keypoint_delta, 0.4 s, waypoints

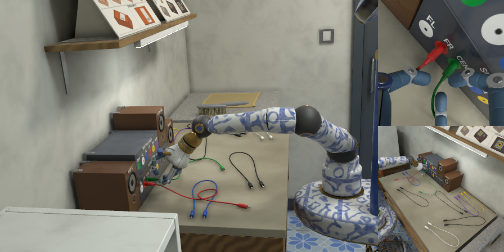R -155 627 1399, -65 75 13, -6 -22 97, 27, tips 0 -24 133, 17 10 133, -17 10 132. Base. Camera 687, -3 30 95, 100 8 0

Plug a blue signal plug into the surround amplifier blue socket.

R521475496500498504501500496t500504499i500500500m500500500 B500500500
